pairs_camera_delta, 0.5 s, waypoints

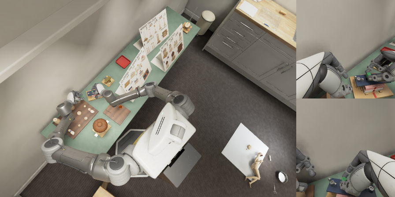R -479 -64 1340, -71 28 64, -21 -96 19, 1, tips 16 38 134, 17 62 136, 7 48 68, -11 46 60. L -552 -19 1290, 37 3 93, 48 85 -22, 9, tips 16 -32 134, 17 -69 135, 7 -47 80, -11 -43 72. Base. Camera 2151, 19 -34 -92

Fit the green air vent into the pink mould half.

R: position x=-1 y=+1 z=+4 rotation rx=+0.0 ry=-0.9 rz=+0.3 grip=-1 thumb thumb_x=+2 thumb_y=+15 thumb_z=-5 index index_x=+3 index_y=-16 index_z=-6 middle middle_x=+0 middle_y=+0 middle_z=+0 ring ring_x=+0 ring_y=+0 ring_z=+0 | L: position x=+0 y=+0 z=+0 rotation rx=+0.0 ry=-0.1 rz=+0.1 grip=+1 thumb thumb_x=+0 thumb_y=+0 thumb_z=+0 index index_x=+0 index_y=+0 index_z=+0 middle middle_x=+0 middle_y=+0 middle_z=-1 ring ring_x=+0 ring_y=+0 ring_z=+0 | base forward=+0 left=+0 turn_left=+0.0
